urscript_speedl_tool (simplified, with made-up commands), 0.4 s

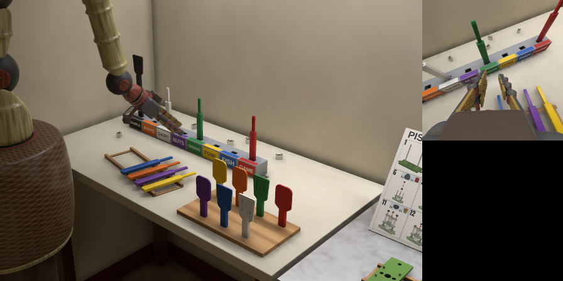R -119 766 1779, 59 72 36, 44 8 -89, 30. Base. Camera 889, 0 42 91, 100 0 0

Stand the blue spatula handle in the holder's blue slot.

speedl(in_tool([-0.073, 0.018, -0.026, -0.10, -1.04, -0.08]), a=5)
rq_move(197)
set_base([0.000, 0.000, 0.000])
